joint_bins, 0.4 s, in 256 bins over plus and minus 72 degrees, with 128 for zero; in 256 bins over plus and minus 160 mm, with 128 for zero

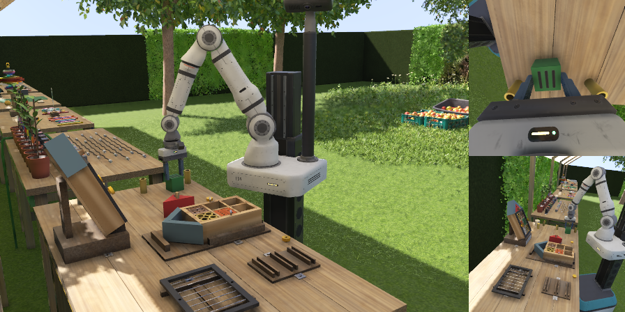R joints 55 24 134 -1 22 -125, 267 -302 64, -1 1 -100, 94 -34 -1, 56. Torso joints 496. Base. Camera 1599 877 594, -81 -53 -25, -54 84 -2

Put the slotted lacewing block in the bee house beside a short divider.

125 118 128 128 137 130 106 128 128 128 128
